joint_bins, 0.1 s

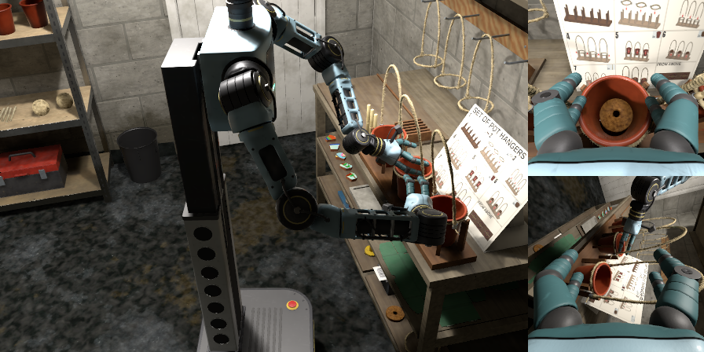R joints 20 31 -15 68 102 -88 -85, 475 -178 1012, -3 92 -38, 18 38 91, 100, tips 19 -58 131, 19 58 131, -19 58 131, -19 -58 131. L joints 54 26 -110 83 -15 -71 -149, 556 145 918, 88 16 -44, 18 -98 0, 91, tips 19 54 131, 19 -53 131, -19 -53 131, -19 53 131. Torso joints 877. Base. Camera 208 -1315 1931, -8 81 -59, 100 5 -7

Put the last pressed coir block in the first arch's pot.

128 128 128 128 128 128 128 228 128 128 128 128 128 128 128 128 128 128 128 128 129 131 128 138 128 122 126 207 128 128 128 128 128 128 128 128 128 128 128 128 128 128 128 128
